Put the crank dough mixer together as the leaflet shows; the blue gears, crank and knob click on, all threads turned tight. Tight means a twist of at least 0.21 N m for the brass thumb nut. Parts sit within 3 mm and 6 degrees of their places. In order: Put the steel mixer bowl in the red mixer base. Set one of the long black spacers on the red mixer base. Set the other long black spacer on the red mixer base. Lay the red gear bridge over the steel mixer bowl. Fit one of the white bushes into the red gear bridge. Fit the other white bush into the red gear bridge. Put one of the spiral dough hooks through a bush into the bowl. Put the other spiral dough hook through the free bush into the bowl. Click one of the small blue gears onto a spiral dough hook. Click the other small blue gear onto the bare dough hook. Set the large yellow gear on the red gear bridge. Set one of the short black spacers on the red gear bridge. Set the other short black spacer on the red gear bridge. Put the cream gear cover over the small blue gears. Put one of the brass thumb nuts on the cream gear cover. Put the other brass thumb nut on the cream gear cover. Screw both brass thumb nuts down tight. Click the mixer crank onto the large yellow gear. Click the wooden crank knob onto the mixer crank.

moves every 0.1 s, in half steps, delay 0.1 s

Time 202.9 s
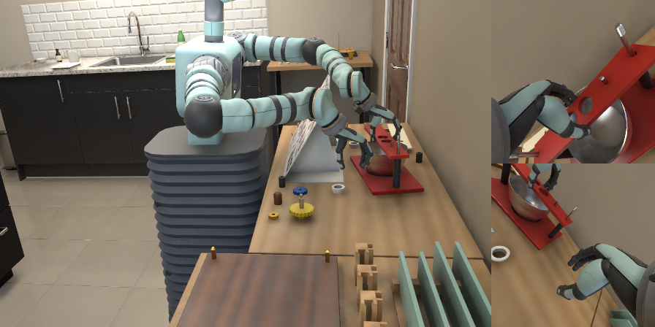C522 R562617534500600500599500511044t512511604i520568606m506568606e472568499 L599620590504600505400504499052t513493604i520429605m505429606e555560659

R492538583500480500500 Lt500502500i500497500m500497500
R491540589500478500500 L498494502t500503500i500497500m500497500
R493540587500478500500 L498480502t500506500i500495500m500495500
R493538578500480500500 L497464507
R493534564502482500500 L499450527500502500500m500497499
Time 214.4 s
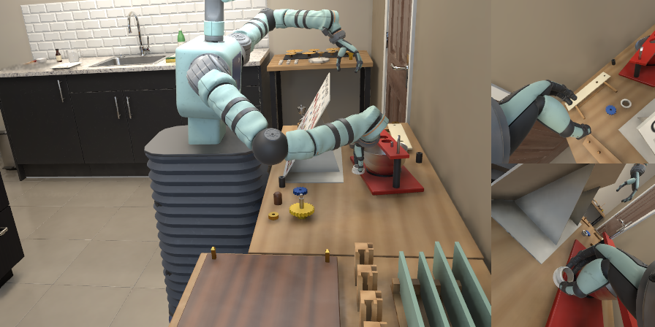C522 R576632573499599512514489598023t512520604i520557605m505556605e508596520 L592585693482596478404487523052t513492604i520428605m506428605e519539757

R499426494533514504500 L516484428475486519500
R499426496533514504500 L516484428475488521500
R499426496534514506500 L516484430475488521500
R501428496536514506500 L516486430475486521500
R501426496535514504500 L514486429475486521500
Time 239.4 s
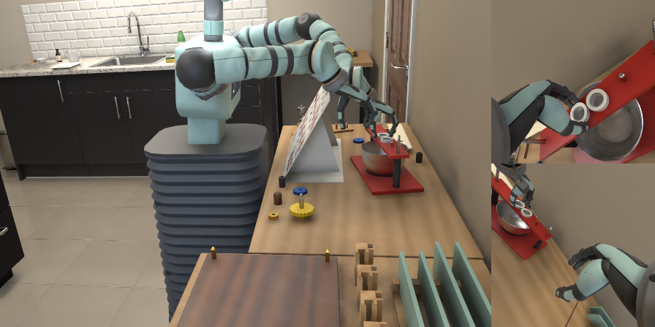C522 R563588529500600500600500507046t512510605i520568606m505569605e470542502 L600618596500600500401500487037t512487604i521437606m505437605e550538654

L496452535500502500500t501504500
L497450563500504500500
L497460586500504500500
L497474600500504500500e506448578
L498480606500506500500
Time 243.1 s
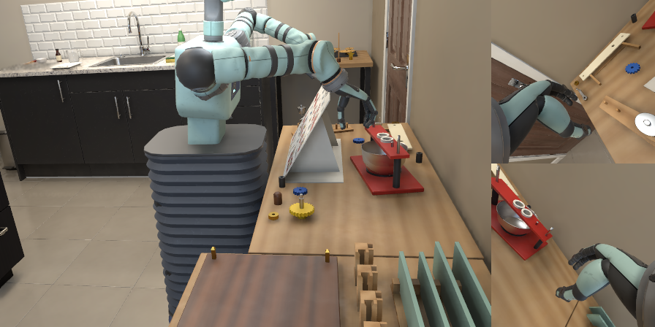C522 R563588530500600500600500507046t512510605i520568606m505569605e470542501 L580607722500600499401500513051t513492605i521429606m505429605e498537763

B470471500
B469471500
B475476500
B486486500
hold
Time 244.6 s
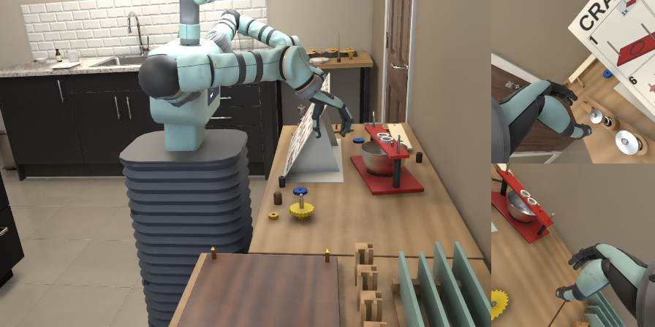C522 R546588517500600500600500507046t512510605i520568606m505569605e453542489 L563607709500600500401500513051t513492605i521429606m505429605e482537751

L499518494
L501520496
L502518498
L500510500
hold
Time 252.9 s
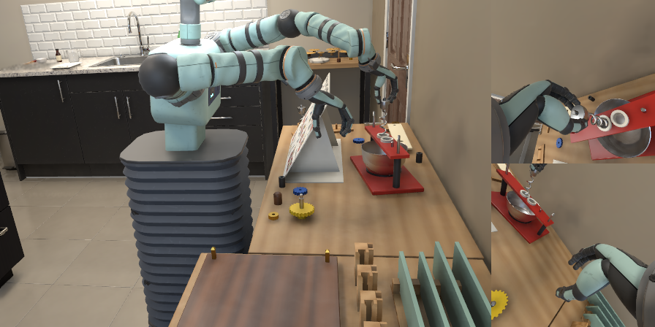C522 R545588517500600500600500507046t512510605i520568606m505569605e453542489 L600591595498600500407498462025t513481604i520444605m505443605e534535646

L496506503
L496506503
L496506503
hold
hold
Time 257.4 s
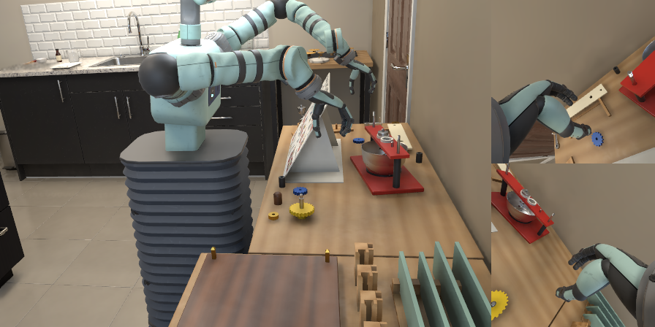C522 R545588517500600500600500507046t512510605i520568606m505569605e453542489 L595596655499600500400499500050t513492605i520429605m505430605e530524711

L492482603500518500500e448508574
L491484601500520500500
L489482601500520500500
L490484603502518500500
L487484602502518500500
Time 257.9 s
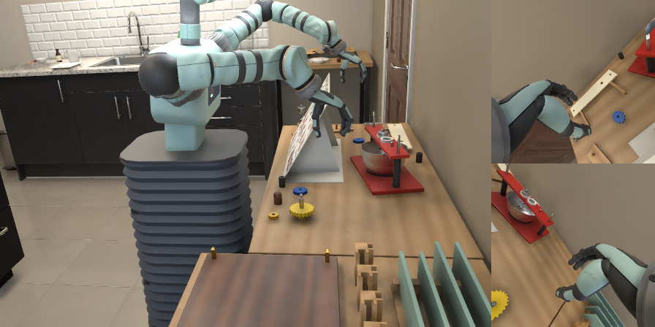C522 R545588517500600500600500507046t512510605i520568606m505569605e453542489 L593592683499600500402499519050t513492605i520429605m505430605e514527732

L479488597500520500500
L459498588500520500500
L438510574502520500500
L420522544500520500500
L410532518500522500500
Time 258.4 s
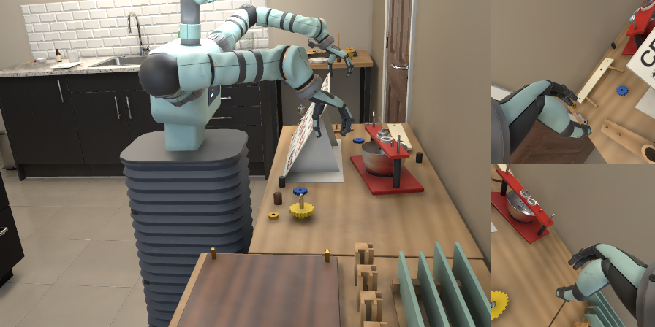C522 R546588517500600500600500507046t512510605i520568606m505569605e453542489 L584592708500600500407500536050t513492605i520429605m505430605e496533745

L406538496500522502500
L408540484500520502500
L411540479500520502500
L415540478500520502500e451514509
L430538482500516502500e461514507
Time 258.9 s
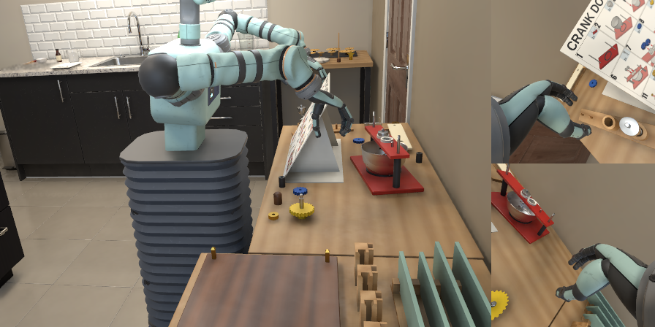C522 R545588517500600500600500507046t512510605i520568606m505569605e453542489 L560602708501600500415500553050t513492605i520429605m505430605e477537751

L449532487498512500500
L470526493498508500500
L485522497
hold
L498502498
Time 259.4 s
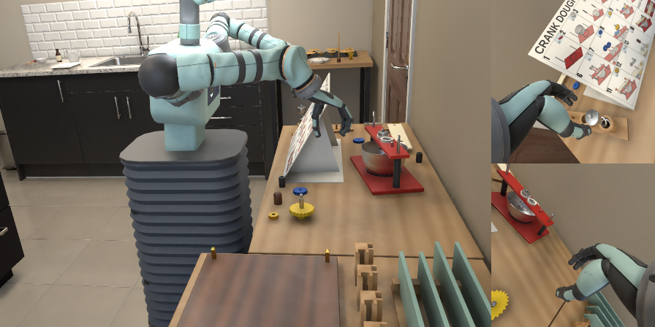C522 R545588517500600500600500507046t512510605i520568606m505569605e453542489 L548610706501600500421501561050t513492605i520429605m505430605e471539752

hold
hold
hold
hold
L500498500
L502498498
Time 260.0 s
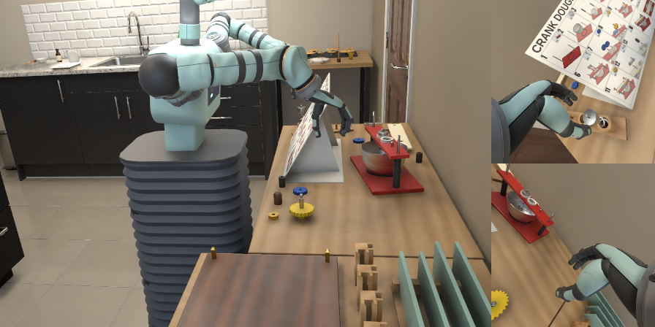C522 R545588517500600500600500507046t512510605i520568606m505569605e453542489 L548612705500600500421500561050t513492605i520429605m505430605e471539752

hold
hold
hold
L496512501t500495500i500505500m500505500
L496528501
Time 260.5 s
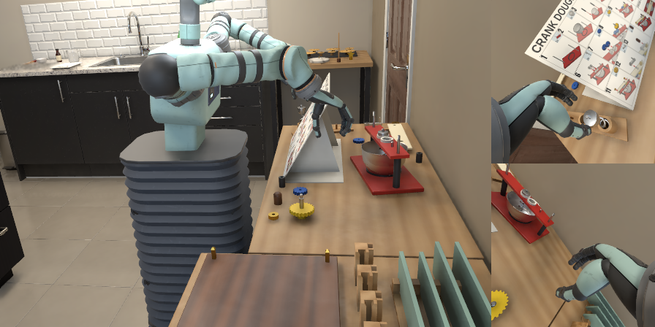C522 R545588517500600500600500507046t512510605i520568606m505569605e453542489 L548612705500600500421500561050t513492605i520429605m505430605e472539752

L496536501t500495500i500505500m500505500
L496534499t500496500i500505500m500505500
L498522498t500496500i500505500m500505500
L498510500t500496500i500505500m500505500
L498504500t500496500i500505500m500505500
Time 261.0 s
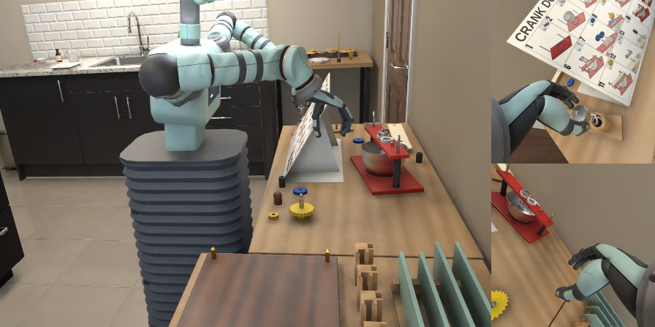C522 R545588517500600500600500507046t512510605i520568606m505569605e453542489 L548621705500600500421500561035t513485605i520438605m505438605e477538752

Lt500496500i500505500m500505500
Lt500495500i500505500m500506500
Lt500495500i500505500m500506500
Lt500500499i500503500m500500499
Lt500495499i499501500m500502499
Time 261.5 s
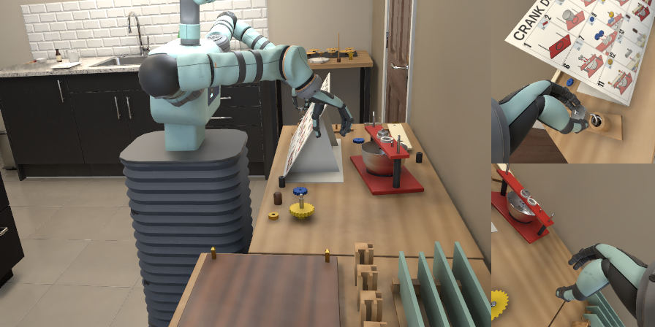C522 R545588517500600500600500507046t512510605i520568606m505569605e453542489 L548621705500600500421500561027t513483605i520444606m505443606e477538752

Lt501490498i499502499m500504498
Lt501486497i499504498m500506498
Lt501488498
Li499506499m500507498
hold
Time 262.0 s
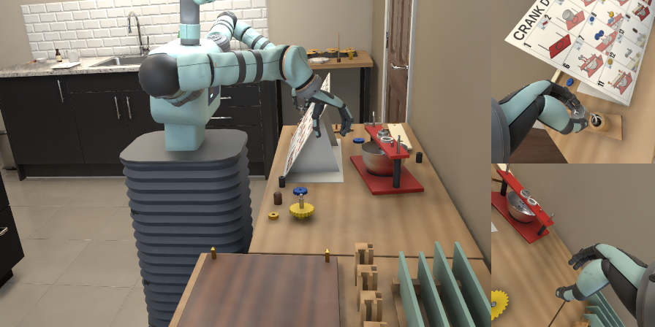C522 R545588517500600500600500507046t512510605i520568606m505569605e453542489 L548621705500600500421500561026t513481604i520443605m505443605e477538752

hold
L498496500
L498492500
L498486500
L498472500
L498456500
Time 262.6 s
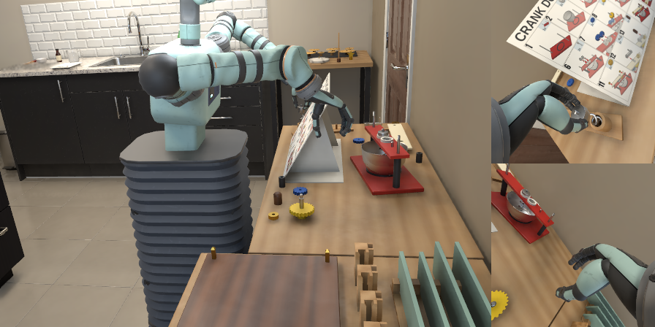C522 R545588517500600500600500507046t512510605i520568606m505569605e453542489 L548620705500600500421500561026t513482605i520444605m506444606e476538752

L498430500
L504410499
L516400499500498500500
L530398499
L539398501500496500500
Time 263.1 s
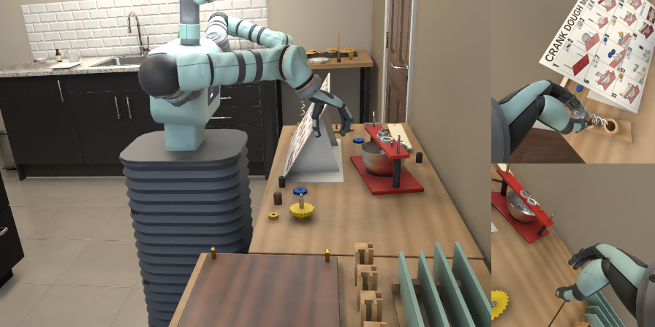C522 R545588517500600500600500507046t512510605i520568606m505569605e453542489 L549601705500600500420500560026t513482605i520444605m506444606e469538752

L543400501500494500500
L543402501
L543400501500496500500t500488497m500506498
L542400499
L542402497502496498500
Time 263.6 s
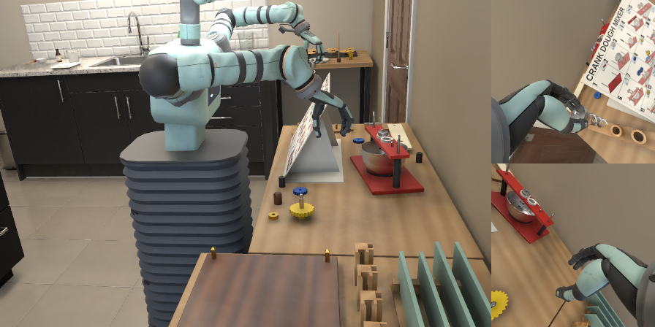C522 R545588517500600500600500507046t512510605i520568606m505569605e453542489 L561573705500600500418500557026t513482605i520444606m506444606e478535751

L546408484502494498500
L549416465500494500500
L546442439500496500500e565464464
L540470416500496498500
L530496405502494498500
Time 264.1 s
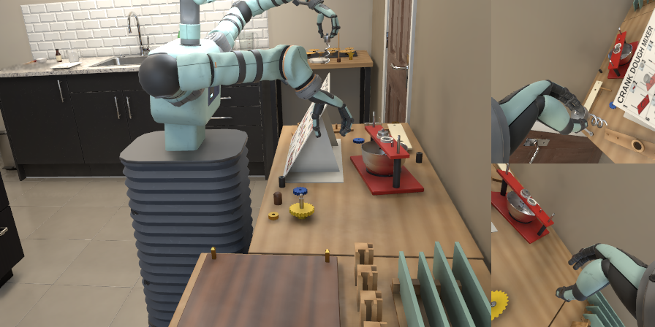C522 R545588517500600500600500507046t512510605i520568606m505569605e453542489 L575551698499600500416499554026t513482604i520444606m506444606e495527744

L521516401
L517528402500496498500
L517532402498496498500
L517534402498496498500
L517532402500496498500
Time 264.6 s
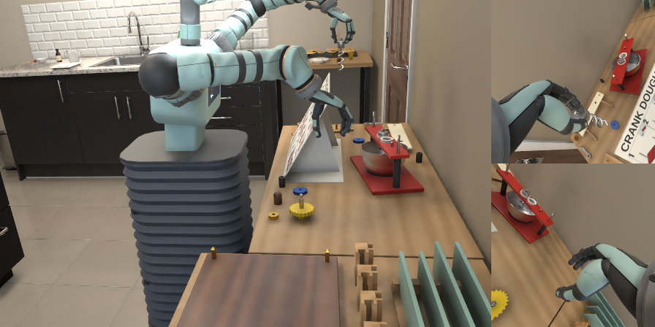C522 R545588517500600500600500507046t512510605i520568606m505569605e453542489 L582555670500600501414499550026t513482604i520444606m506443606e510522733

L517532402500496500500e556486435
L517532402498496500500e553488430
L517532402498496498500
L517532402500496498500
L517532402500496498500
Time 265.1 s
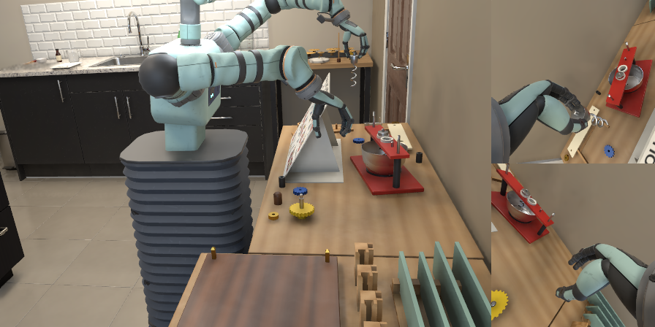C522 R545588517500600500600500507046t512510605i520568606m505569605e453542489 L588565643499600500412499547026t513482604i520444606m506443606e525519714

L517534402500496498500
L518532404498496498500
L518532404498496498500
L518532404500496498500e527522398
L518532403500496498500e518526397
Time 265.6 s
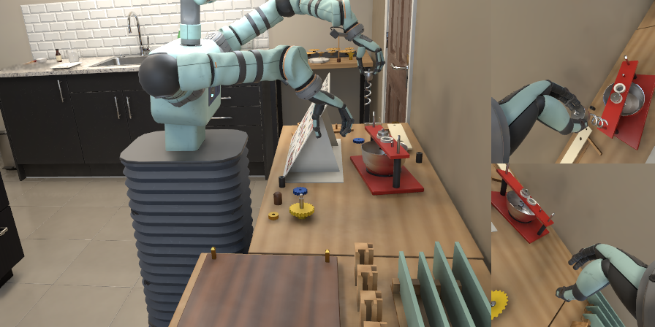C522 R545588517500600500600500507046t512510605i520568606m505569605e453542489 L594574615499600501410499543026t513482604i520444606m506443606e536522690

L518530407498496498500e514534396
L517530412498496498500
L513530427
L509528446500498498500
L505526471
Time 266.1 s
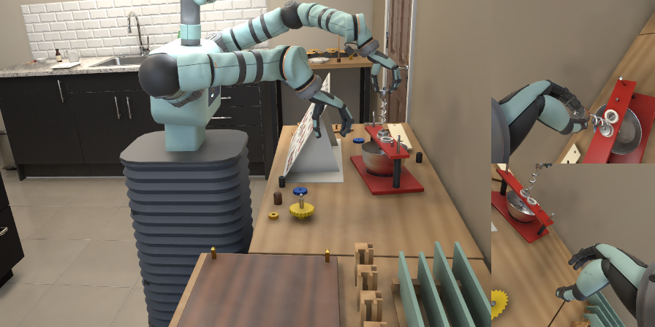C522 R545588517500600500600500507046t512510605i520568606m505569605e453542489 L599583590499600501408499540026t513482604i520444606m506443606e539530663

L501522492
L500512502498500498500
hold
hold
L496496503
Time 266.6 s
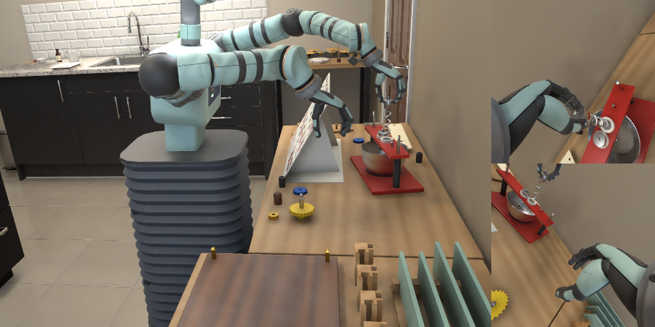C522 R545588517500600500600500507046t512510605i520568606m505569605e453542489 L600588585500600500408500539026t513482604i520444606m506443606e539535657

hold
hold
hold
hold
hold
L497506505
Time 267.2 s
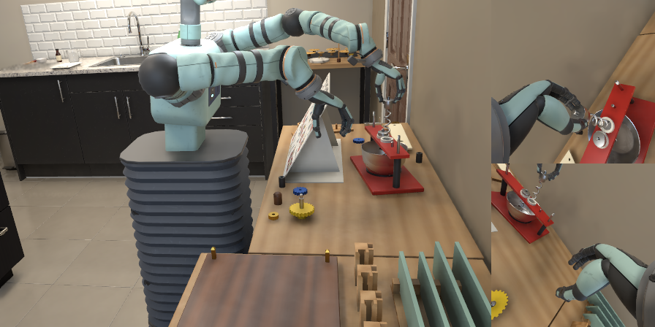C522 R545588517500600500600500507046t512510605i520568606m505569605e453542489 L600588585500600500408500539026t513482604i520444606m506443606e539535658

L497514505498500502500
L499514504
L498508502
L498506502
L496506503
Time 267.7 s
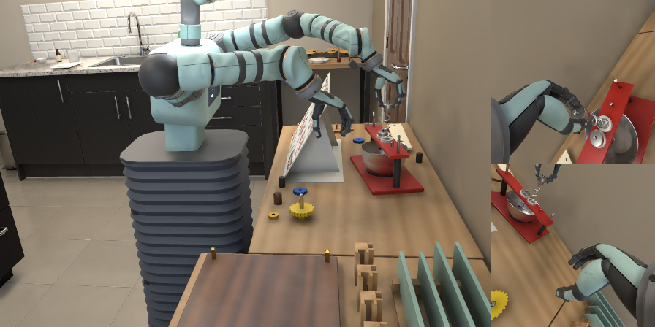C522 R545588517500600500600500507046t512510605i520568606m505569605e453542489 L600591585499600500408499539026t513482604i520444606m506443606e539537658

L496506503
L496506503
hold
hold
hold
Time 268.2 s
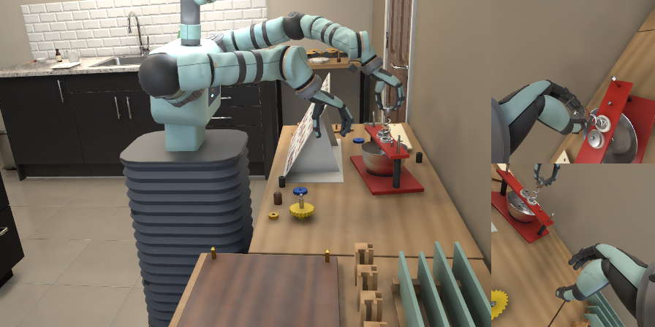C522 R545588517500600500600500507046t512510605i520568606m505569605e453542489 L600594585499600500408499539026t513482604i520444606m506443606e540538658

hold
L497496505
L495496507
hold
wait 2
L496506503
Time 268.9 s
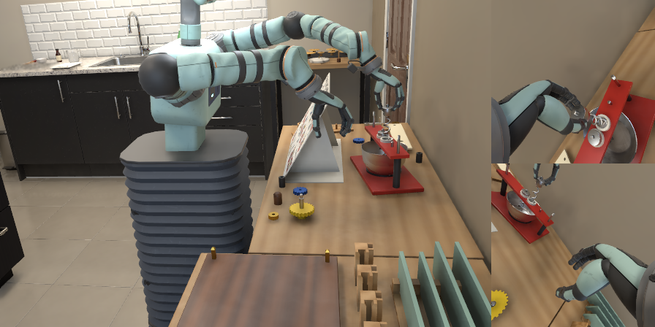C522 R545588517500600500600500507046t512510605i520568606m505569605e453542489 L600594586499600500408499539026t513482604i520444606m506443606e540537658

L496518503
L498528502
L498534502
L496538503e500518490
L494542503
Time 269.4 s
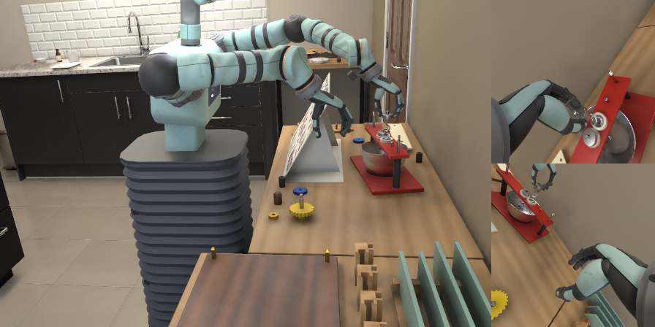C522 R545588517500600500600500507046t512510605i520568606m505569605e453542489 L600600586499600500408499539026t513482604i520444606m506443606e540541658

L496540503
L497538505
L497530505
L496522503
L496516503
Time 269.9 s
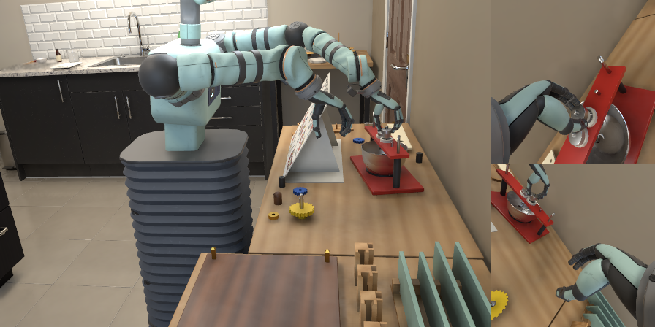C522 R545588517500600500600500507046t512510605i520568606m505569605e453542489 L600612586499600500408499539026t513481604i520444606m506443606e541546657

L498510502
L498506502
L496504503
hold
hold
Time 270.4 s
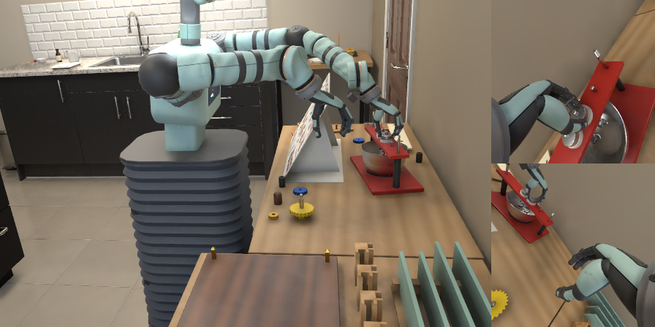C522 R545588517500600500600500507046t512510605i520568606m505569605e453542489 L600615586499600500408499539026t513481604i520444606m506443606e541549656

hold
Lt501494499i500503499m499503499
Lt501500500i500501500m500501500
Lt500501500i500499500m500499500
Lt500502500i500498500m501498500
Lt500502500i500497500m500497500
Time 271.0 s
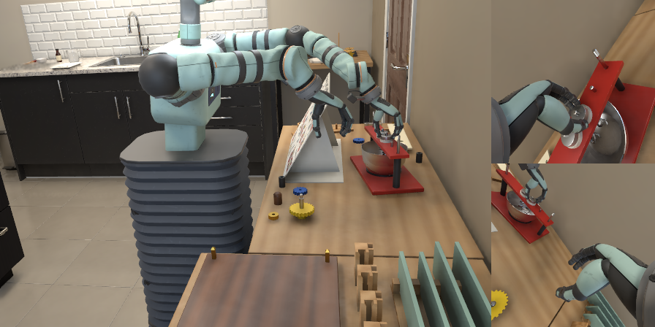C522 R545588517500600500600500507046t512510605i520568606m505569605e453542489 L600616586499600500408499539028t513483604i520443606m506442606e541549656

L496492503t500503500i500497500m500497500
L498478502t500508500i500490500m500491500
L499462506t500512500i500486500m500486500
L498446525500504500500t500511500i500487499m500487499
L498436549500508500500t500506500
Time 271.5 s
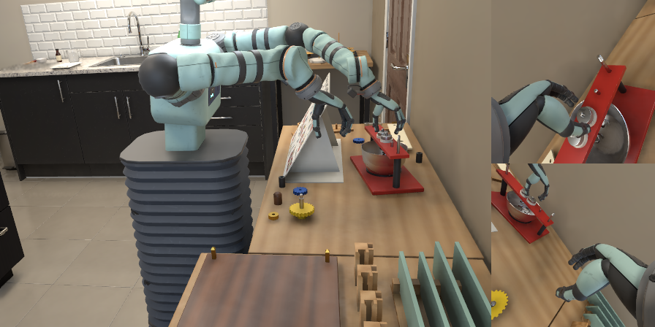C522 R545588517500600500600500507046t512510605i520568606m505569605e453542489 L600610586499600500408499540049t513492605i520431606m506431606e541546657

L501448575500514500500e506460580
L503466597500520500500i500499500e506470594
L504476605500522500500e502488605
L504478605500522502500e498500602
L506478605500522502500e491504597
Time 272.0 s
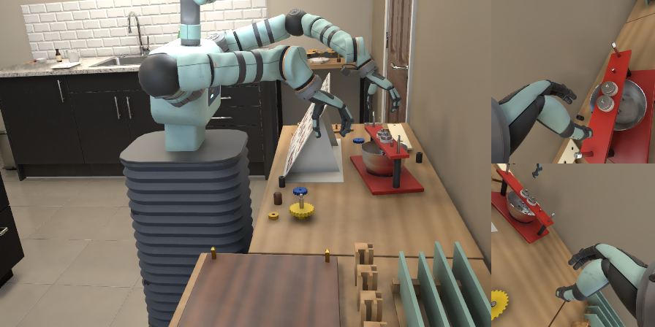C522 R545588517500600500600500507046t512510605i520568606m505569605e453542489 L601600609500600500416500554058t513496605i520426605m506425605e542537680

L510482604500520500500
L516490603500518500500
L522496604500518502500
L526508603500518502500
L528522599500518500500
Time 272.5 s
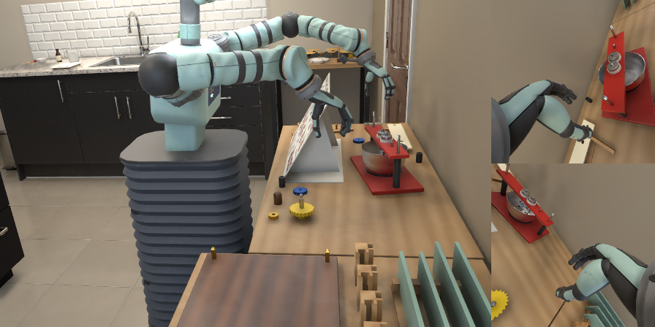C522 R545588517500600500600500507046t512510605i520568606m505569605e453542489 L605597634500600500426500567058t513496605i520426605m506425605e539541704

L525536593500520500500
L520548588500522500500
L510558581500522500500
L501566577500522500500e489550520
L485572566502522498500
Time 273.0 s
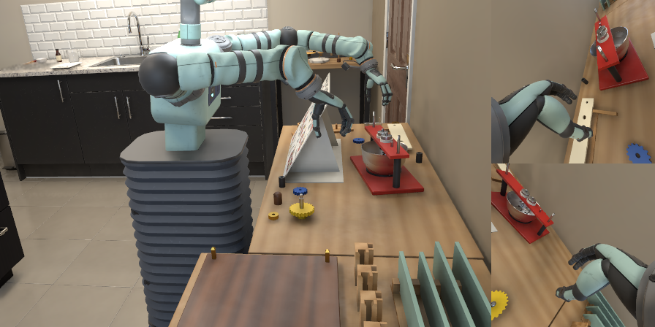C522 R545588517500600500600500507046t512510605i520568606m505569605e453542489 L611610661499600500442500581058t513496605i520426605m506425605e536555715

L469576552502522498500
L454576537500520500500
L448572525500518500500
L454562516500516500500
L465552510500512500500
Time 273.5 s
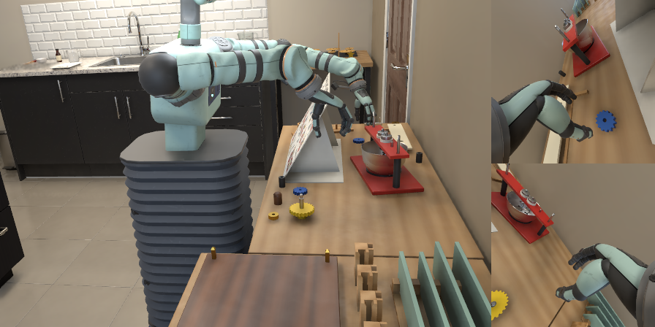C522 R545588517500600500600500507046t512510605i520568606m505569605e453542489 L601631672500600500458500591058t513496605i520426605m506425605e530567723

L481538505
L492524501
L496510501e505502493
hold
hold
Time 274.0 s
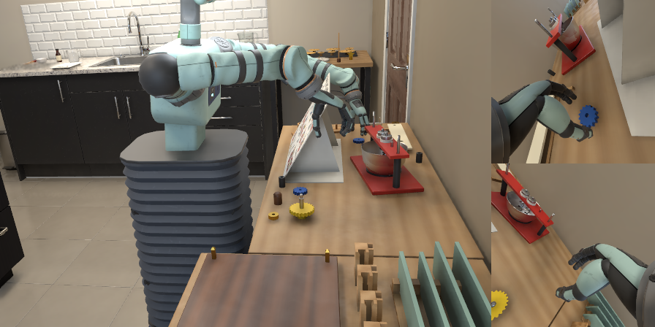C522 R546588517500600500600500507046t512510605i520568606m505569605e453542489 L598640674500600500462500592058t513496605i520426605m506425605e529572724

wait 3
L500496498
hold
hold
L498498500
hold
L498500500t500497500i500503500m500503500
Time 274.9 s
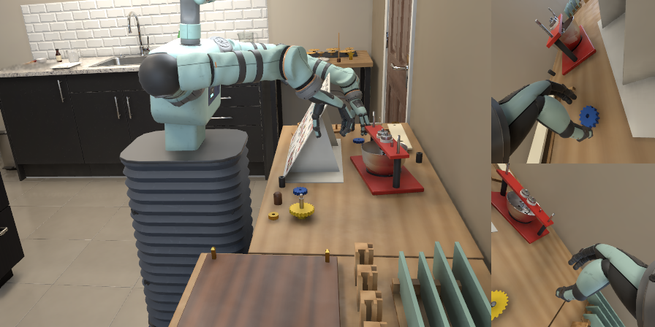C522 R545588517500600500600500507046t512510605i520568606m505569605e453542489 L598639673500600500462500592058t513496605i520426605m506425605e529572724

L498512500t500495500i500506500m500505500
L500524498
L500530498t500495500i500505500m500505500
L498530500t500496500i500505500m500505500
L498520500t500496500i500505500m500505500
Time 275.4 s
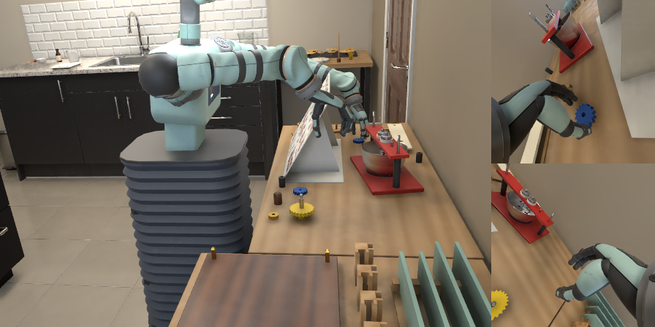C522 R545588517500600500600500507046t512510605i520568606m505569605e453542489 L598645673500600500462500592048t513491605i520431605m506430605e529575722

L498510500t500496500i500505500m500505500
L496504501t500496500i500505500m500505500
Lt500496500i500505500m500505500
Lt500496500i500504500m500505500
L498494500t500496500i500505500m500505500
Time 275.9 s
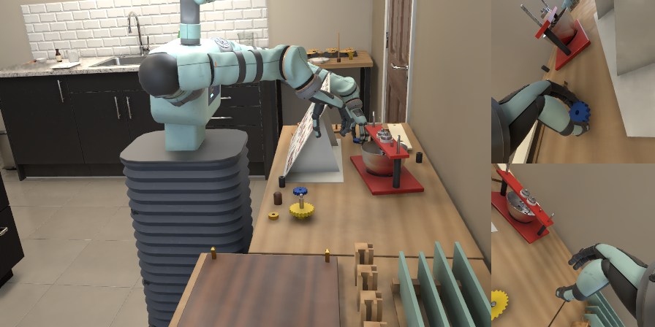C522 R545588517500600500600500507046t512510605i520568606m505569605e453542489 L598648673500600500462500592036t513486605i520439605m506438605e529577721

L500480500t499500500i500505500m500502500
L502462500t500495499i500501499
L510438496500496500500t501487498i499504499m500504498
L523418494500490500500t502479495i499506498m499507497
L535410490500486500500i499508498m499509497e518450487
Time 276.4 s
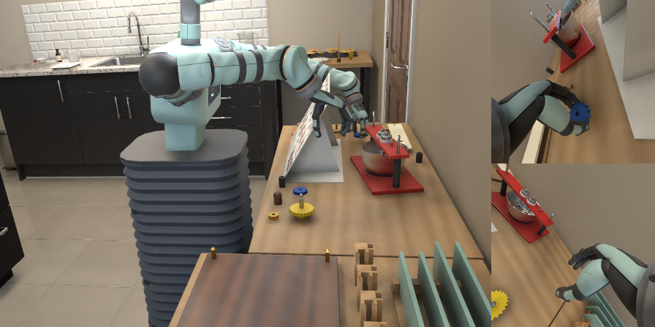C522 R546588517500600500600500507046t512510605i520568606m505569605e453542489 L599643673500600500461500592033t512486605i520441605m506440605e530573722

L543408488500482500500t502481495i499510498m499510497
L549406487500482500500t501482496m500511497
L549406487500482500500
L543408480500482500500
L540412471500480500500
